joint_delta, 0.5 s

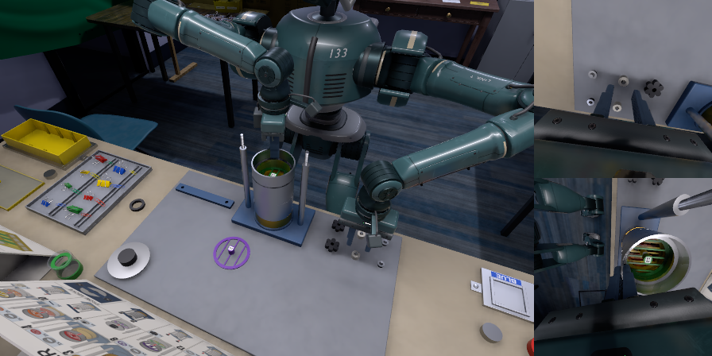R joints 122 18 -104 112 -63 76 -21, 343 -11 208, 0 1 -100, 95 31 0, 3. L joints 108 52 -123 114 -87 68 59, 409 233 58, 0 0 -100, 0 -100 0, 32. Torso joints 348. Base. Camera 859 208 672, -64 -30 -70, -41 91 -2

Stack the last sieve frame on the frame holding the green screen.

R497498496504493494505514 B500500500
